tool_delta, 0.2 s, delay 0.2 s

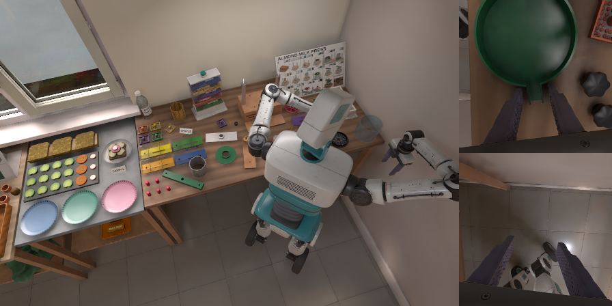R 751 1262 703, 0 100 0, 18 0 -98, 70. L 432 1373 944, 0 100 0, -49 0 87, 41. Base. Camera 1391, -5 84 54, 100 5 0

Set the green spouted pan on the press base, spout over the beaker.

R500500500500500500500 L500500500500500500474 B500500500
